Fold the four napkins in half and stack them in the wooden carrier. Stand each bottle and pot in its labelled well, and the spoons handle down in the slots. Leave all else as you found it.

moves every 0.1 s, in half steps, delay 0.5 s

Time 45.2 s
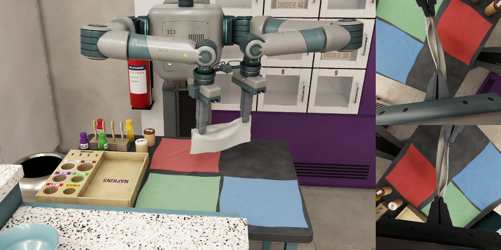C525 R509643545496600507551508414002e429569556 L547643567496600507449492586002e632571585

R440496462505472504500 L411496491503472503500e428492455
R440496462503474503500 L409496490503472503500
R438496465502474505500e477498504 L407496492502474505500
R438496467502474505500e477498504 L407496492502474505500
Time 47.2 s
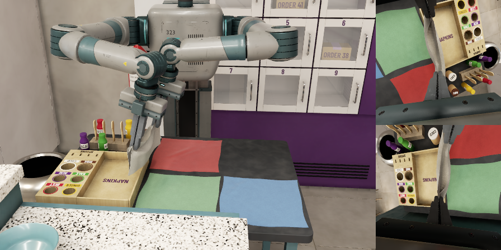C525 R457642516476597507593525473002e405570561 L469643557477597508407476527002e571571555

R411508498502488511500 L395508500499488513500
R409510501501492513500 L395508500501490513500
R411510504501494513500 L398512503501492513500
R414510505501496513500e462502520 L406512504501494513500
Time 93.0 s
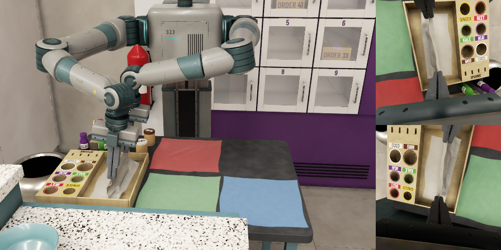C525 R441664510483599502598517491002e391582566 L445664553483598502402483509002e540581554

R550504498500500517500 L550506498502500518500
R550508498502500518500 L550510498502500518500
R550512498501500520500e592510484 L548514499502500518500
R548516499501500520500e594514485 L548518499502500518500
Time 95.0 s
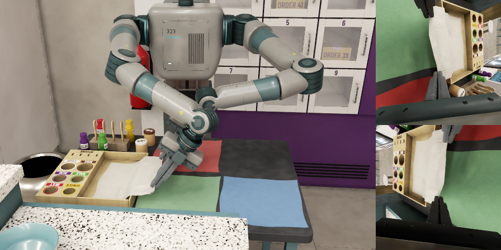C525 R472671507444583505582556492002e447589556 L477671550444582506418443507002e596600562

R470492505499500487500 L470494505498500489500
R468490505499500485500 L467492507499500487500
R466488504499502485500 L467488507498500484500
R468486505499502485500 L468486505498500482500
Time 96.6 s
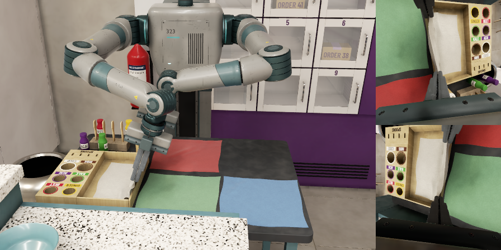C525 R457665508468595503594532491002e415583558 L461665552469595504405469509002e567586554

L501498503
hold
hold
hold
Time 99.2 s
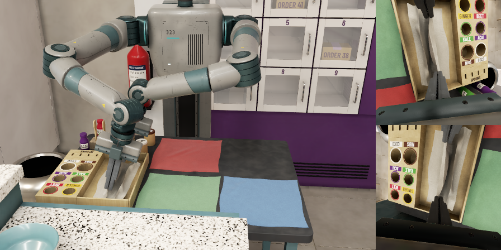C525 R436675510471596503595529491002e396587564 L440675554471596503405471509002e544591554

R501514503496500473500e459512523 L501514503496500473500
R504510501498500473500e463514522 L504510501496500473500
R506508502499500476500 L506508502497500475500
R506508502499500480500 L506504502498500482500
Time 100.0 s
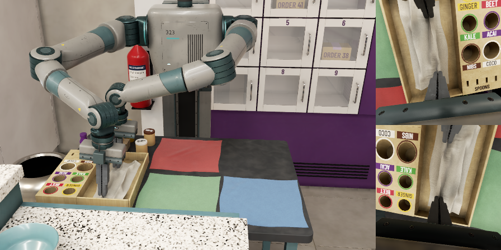C525 R432680511492600500599508490002e382591571 L436681554493600500401493509002e524591559

hold
hold
hold
R499496502 L499496502
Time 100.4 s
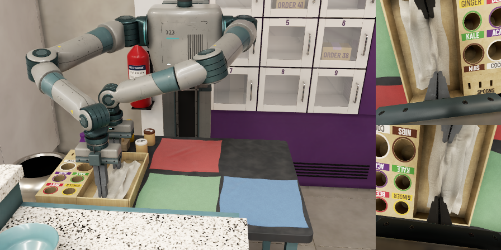C525 R432682511500600500600500490002e378593574 L436682554500600500400500509002e518591561

R497494503 L497496503
R492492503 L492494503
R488494504 L488494504
R483496504502498501500 L485494505
R483498504 L484498502499500502500
R488502504 L489502502
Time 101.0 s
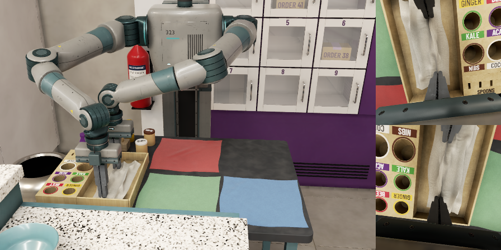C525 R432682511500600500600500490002e378593574 L436682554500600500400500509002e518591561

L495504502
R499502502
hold
hold
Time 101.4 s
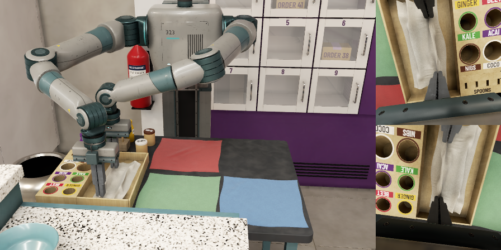C525 R430681511500600500600500491002e377592575 L434681554501600500400501509002e516591562

hold
R501498503
hold
R501500503 L501500503
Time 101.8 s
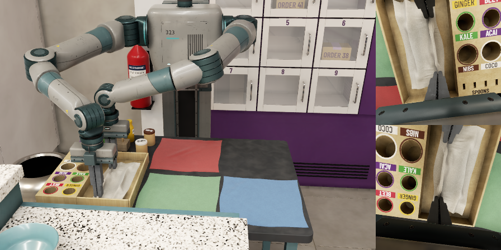C525 R428682511500600501600500491002e376593575 L432682554500600500400500509002e515591562

R501502503498500499500 L501502503
R501506503 L501504503501500498500
R501506503
R501508503 L502504501
R501506503500500500510 L502504501500500500510
R499506502500500500508 L499504502500500500507
R495504502500500500510 L495502502500502500505
R490504503 L493504502
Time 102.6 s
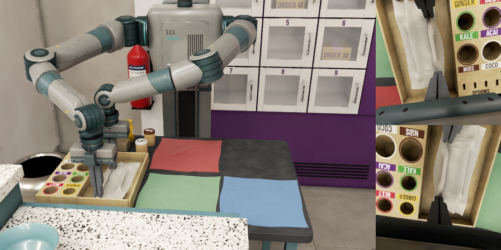C525 R428682511500600500600500491002e376593575 L432682555500600500400500509002e514592562

R488504504502500501508 L490504503500500500507
R488504504 L490504503
R488504504500502500507 L488502504499500502508
R488506504500502500500 L488502504
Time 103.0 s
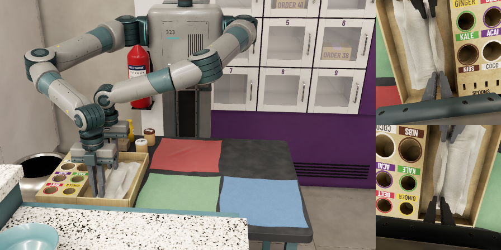C525 R428682511500600500600500491010e376593575 L432682555500600500400500509008e514592563

R488504504 L490502505
R490504505 L492504503
hold
hold
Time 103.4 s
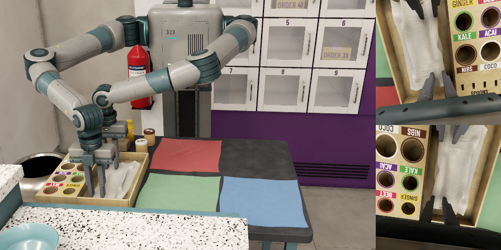C525 R427682511500600500600500491024e375593576 L431682555501600500400501509023e512592564

hold
R497494503 L499492502
R497482503 L499480502502498501497
R499458504 L499456502502498501496
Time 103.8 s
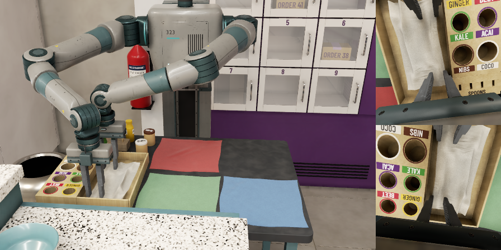C525 R425682511501600500600499491031e374594577 L429682555500600500400500510031e511592564

R503434503 L503434503
R509410505 L509410505
R515400510 L516400513
R534408524e501452496 L536406525
R555426541 L559426542500502500500
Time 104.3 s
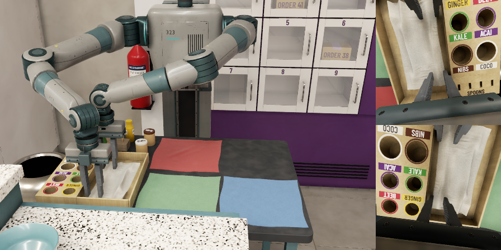C525 R424682512501600500600499490031e374593577 L429682555500600500400500510028e510592564

R577454556 L579454556500502500503
R589476565 L591478565
R594492569 L595492569
R594496567502502501500 L597498570
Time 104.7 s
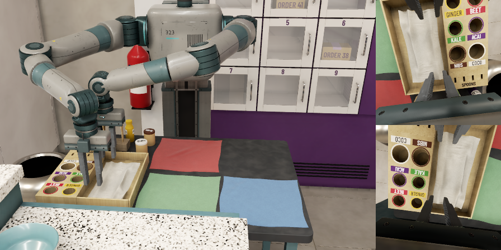C525 R425669512500600500600500490031e372587578 L429669555500600500400500509027e513584563

R594498569 L597498572
R595498569e541500473 L598500573
R595498569e546500471 L599500571501502498500
R595498569e550498470 L599500571
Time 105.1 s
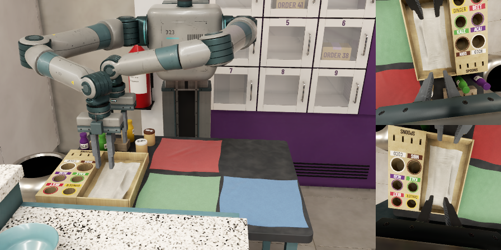C525 R436660520500600500600500490031e373582576 L440660563500600500400500510030e524576559

R595498569 L597500570
R595498569 L597500572
R594498567501502498500 L597500572
R594498567 L597500572
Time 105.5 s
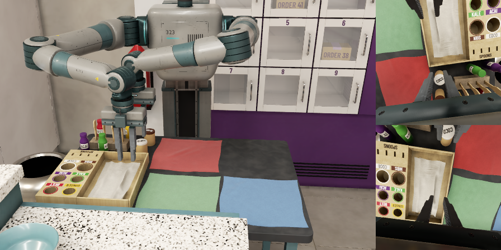C525 R452660530500600500599500489031e379582573 L456659574500600500400500510030e537573555

R594500569 L597500570503502499500
R594504569 L595506569e558502499
R589522565 L591522565
R581542557e578530477 L582544560
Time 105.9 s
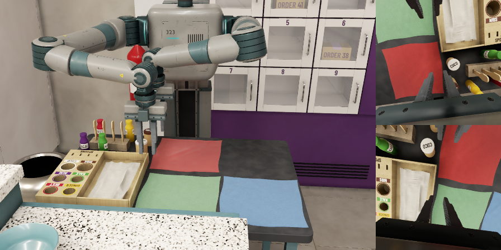C525 R467660542500600500599500489031e388582567 L472659586500600499401500511030e548571554

R562570545e562542483 L562570545
R542588531e549554491 L541588533
R521594519e529562498 L521594519
R508584507e514560503 L509584510
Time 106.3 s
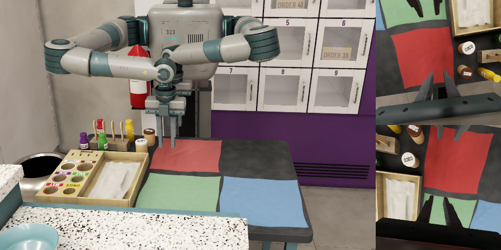C525 R483660553500600500599500488031e399583562 L488660597500600500401500511030e558571554

R501564503 L502566505
R499546504 L501546503
R501526503 L501526503
R501512503
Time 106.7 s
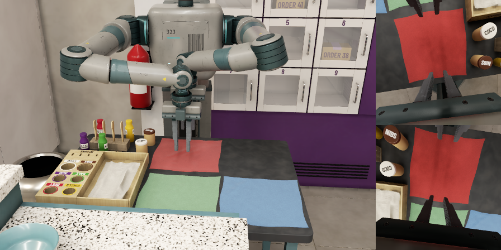C525 R495670560500600501599500488031e411589559 L500670605500600500401500511030e563580553

hold
hold
hold
hold
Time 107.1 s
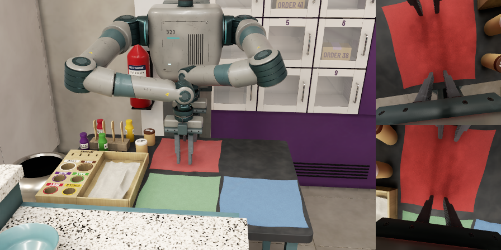C525 R495682561500600501599500489031e413597559 L501682606500600501401500512030e563591554

R499498502
L497500501
R497498501
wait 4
R501504503 L501502503
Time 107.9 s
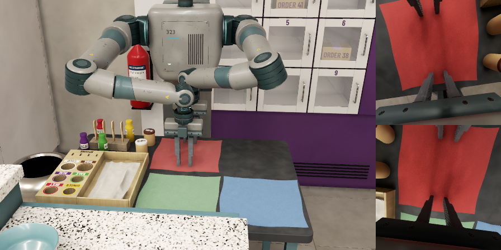C525 R496684561500600501599500488031e413598560 L501684606500600501401500511030e563592554

R501508503 L501506503498500499500
R501510503 L501508503
R499510502498502499497 L499508502
R499510502498502499496 L500508500500500500497
R502508501
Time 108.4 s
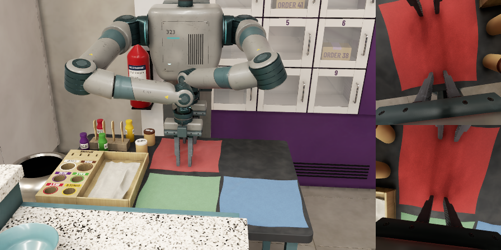C525 R495684561500600501599500489031e412598560 L501684606500600501401500512030e563593554

R502506501500500500500 L500506500500500500500
L502506501
L502504501
R502506501500500500497 L502504501498500499497
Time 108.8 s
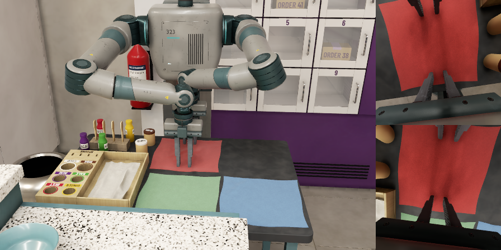C525 R495684561500600500599500488028e413599560 L501684606501600500401501512030e562593554

R504504501 L504504501
R506504502500500500495 L506504500500500500494
R506504500 L506504500500500500500
R508504501500500500496 L508504501500500500496
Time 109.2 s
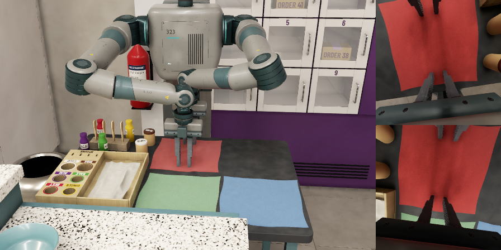C525 R495684561500600500599500488027e413599560 L501684606500600500401500512028e563593554

L509504499
R508506501498500499496 L509504499500500500496
R510506502 L511506500
R510504502500500500494 L511504500498500499493
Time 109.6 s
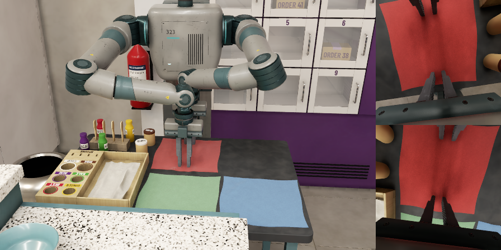C525 R495684561500600500599500488021e413599560 L501684606500600500401500512020e563594554

R513506501501498498494 L513504499498500499494
R515506499501498498495 L513504499498500499495
L513506501
hold
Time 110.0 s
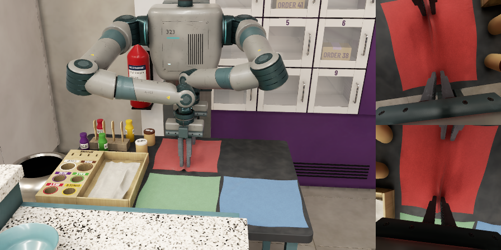C525 R496684561500600500599500488013e414599559 L502684606500600500401500512013e564593554

R508504501
hold
L508504501
hold
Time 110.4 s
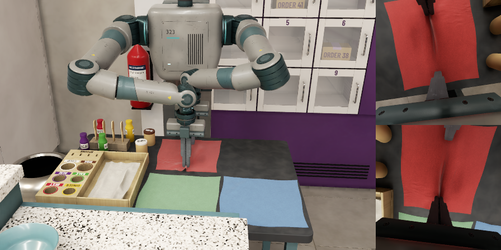C525 R497684561500600500599500488002e415599559 L503684606500600500401500512000e565594554

hold
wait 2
L504494501
L506490502503502499500
L504482501
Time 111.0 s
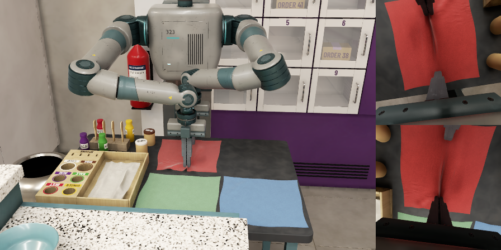C525 R498684561500600500599500488002e416599559 L503684606500600499401500512000e566594554

L502478501500502500520
L498478499500500500500
L494482500500500500540
L493492497
L493500497
L494510498
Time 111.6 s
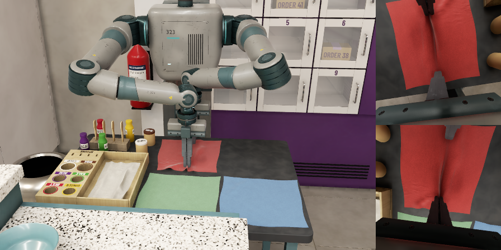C525 R498684561500600500599500488002e416599559 L504683606500600500401500512000e567593554

L497516501
L499518502
L499516502
hold
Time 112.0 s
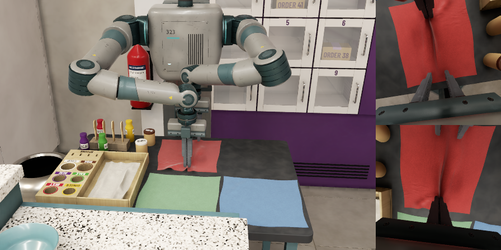C525 R498684561500600500599500488002e416599559 L503680605500600500401500512040e566590554

L502506501
hold
L501500503
hold
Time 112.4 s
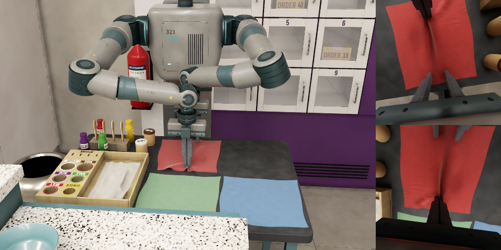C525 R498684561500600500599500488002e416599559 L502682605500600500401500512040e566592554

hold
L502502501
L502506501499500497500
L502508501
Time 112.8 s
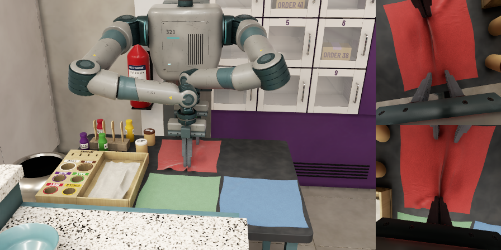C525 R498684561500600500599500488002e416599559 L502684605500600500401500512040e566593554

L501506503
L501508503
L501506503
L501504503
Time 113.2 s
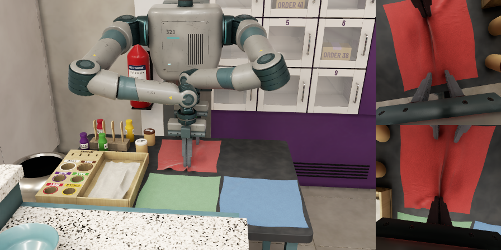C525 R498684561500600500599500488002e416599559 L502684605500600500401500512040e566594554

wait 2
L501502503
L502502501500500500494
L506502502
L508504501500500500495
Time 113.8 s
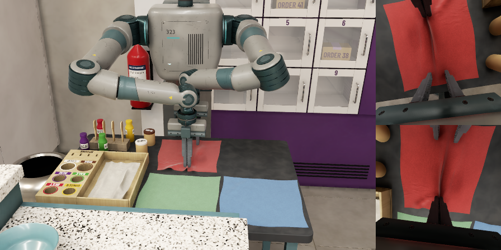C525 R498684561500600500599500488002e416599559 L502684605501600500401501512040e565594554

L511504500
L511502500499500497494
L513504501
L513504501501500498495
L513504499
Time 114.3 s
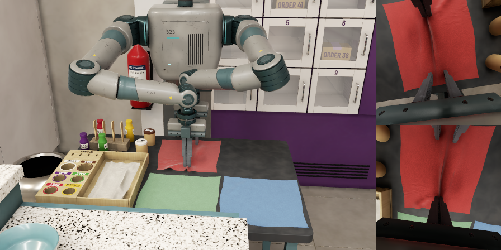C525 R498684561500600500599500488002e416599559 L502684605500600500401500512029e565594554

L515504499500500500494
L513504499
L513504499498500499493
L515504499499500497494
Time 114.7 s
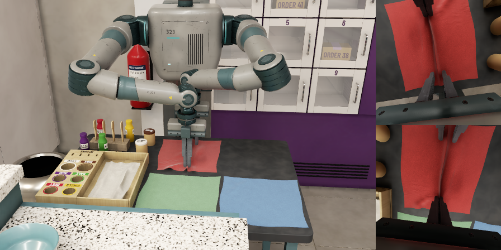C525 R498684561500600500599500488002e416599559 L503684605501600500401501512019e566594554

L515504499499500497495
hold
hold
hold
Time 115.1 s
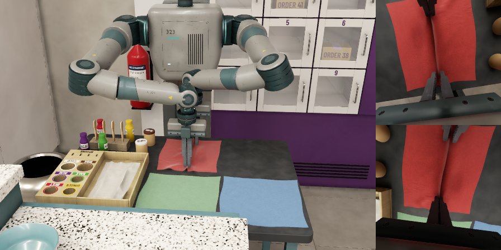C525 R498684561500600500599500488002e416599559 L505684605500600500401500512004e569594555

hold
hold
R504498501500502500500 L504496500
R502490501 L504488500
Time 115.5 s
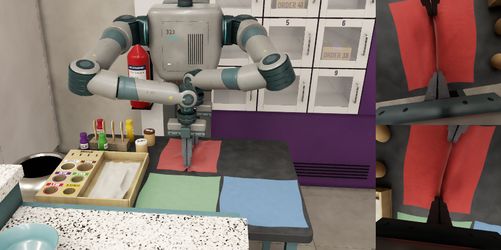C525 R498684561500600500599500488002e416599559 L506684604500600500401500512002e570594555

R501474498 L499474497500502500500
R497458497500502500500 L495458496
R493440495 L491442495e501442496
R492428493 L490428492
R491416490 L487414489
R492404488 L485404488
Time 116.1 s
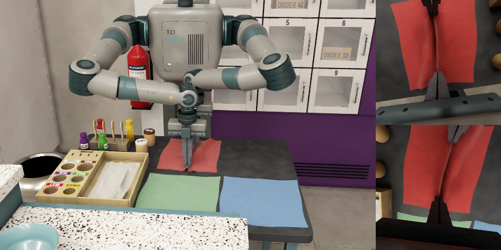C525 R498684561500600500599500488002e416599559 L507684604501600500401501512002e570594555

R491398490 L485400488
R490396487 L485398488e510408508
R488398482499502502500 L483398483e517408511
R485402473 L479402472501500503500e524418516
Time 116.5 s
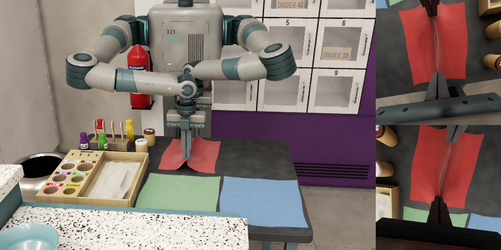C525 R497674559500600500599500487002e414593559 L506674603501600500401501513002e570586554

R481414456500500504500 L472414455
R476428439 L468428438500500504500
R471448425502498507500 L466448422500500506500
R469462415 L465462413499498508500
